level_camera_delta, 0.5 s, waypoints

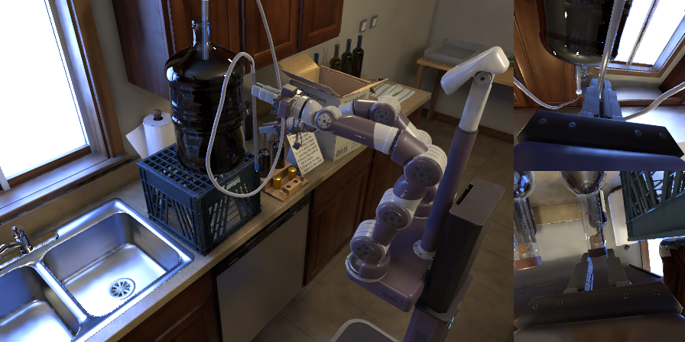R 24 809 1460, -83 35 44, -47 0 -88, 27. L -2 471 1079, -85 -17 50, -51 1 -86, 9. Base. Camera 2012, -1 57 82, 100 1 0

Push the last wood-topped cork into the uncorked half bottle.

R500505499501500501520 L501500500500500500491 B500500500
